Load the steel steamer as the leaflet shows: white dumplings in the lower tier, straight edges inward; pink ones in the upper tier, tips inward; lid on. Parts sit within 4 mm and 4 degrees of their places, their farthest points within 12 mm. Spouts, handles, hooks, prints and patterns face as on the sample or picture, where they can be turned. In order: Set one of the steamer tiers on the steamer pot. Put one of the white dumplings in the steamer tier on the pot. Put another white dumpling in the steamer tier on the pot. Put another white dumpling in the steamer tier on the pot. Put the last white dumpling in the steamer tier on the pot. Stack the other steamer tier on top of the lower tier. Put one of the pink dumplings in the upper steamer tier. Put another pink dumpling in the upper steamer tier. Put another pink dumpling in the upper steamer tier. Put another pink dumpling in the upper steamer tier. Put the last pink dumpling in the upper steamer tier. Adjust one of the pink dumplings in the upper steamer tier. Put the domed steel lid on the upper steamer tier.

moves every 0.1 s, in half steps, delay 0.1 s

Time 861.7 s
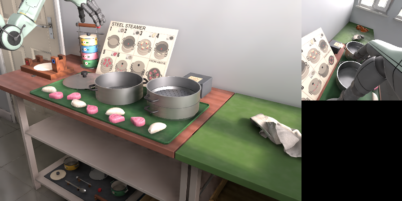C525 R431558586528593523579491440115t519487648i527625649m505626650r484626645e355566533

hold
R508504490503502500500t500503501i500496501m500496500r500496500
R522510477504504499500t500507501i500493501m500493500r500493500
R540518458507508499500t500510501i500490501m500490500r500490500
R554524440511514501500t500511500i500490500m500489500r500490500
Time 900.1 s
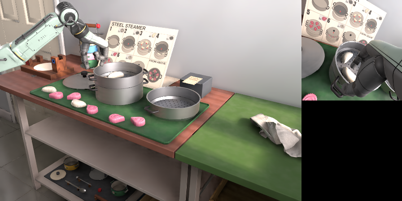C525 R437597544492599507577502563031t519521649i520589650m508553590r486549579e351581492

R455504460478476485500t501501500
R457506461481476485500i500502500
R457514461482476484500t500501500
R457526461481478482500
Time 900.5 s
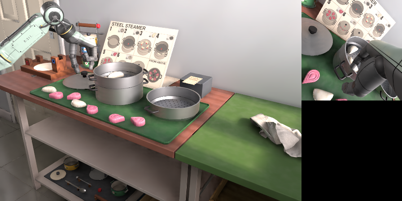C525 R427599535505600492565503576029t520523649i520589650m507553589r486549579e341583488

R459550464484480485500
R467572470488482487500
R480582481492488491500
R490582492
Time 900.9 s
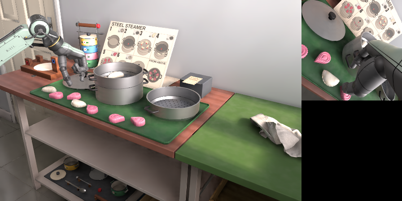C525 R420611527518597483553505584029t519523649i520589650m507553590r486549579e324585482

R499564499
R500542500
R500520500
hold
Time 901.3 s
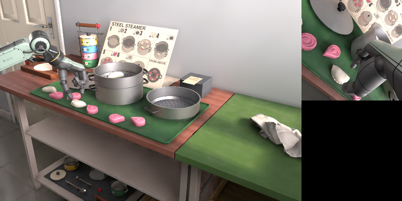C525 R420624526519597482553506585029t519523649i520589650m507553590r486549579e318584480

hold
R499512501499500499500
R499526501
R499530501
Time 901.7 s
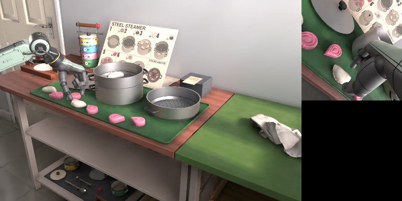C525 R419626527519596482553506585029t519523649i520589650m507553590r486549579e318584479

R500528500501498499500
R500526500
R500520500
R500512500
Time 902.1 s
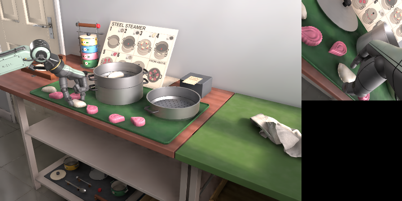C525 R419632527520596482552505585029t519523649i520589650m507553590r486549579e316584479

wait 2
Ri499499500
Ri499496500
Ri500496500
Ri500495500
Ri500495500
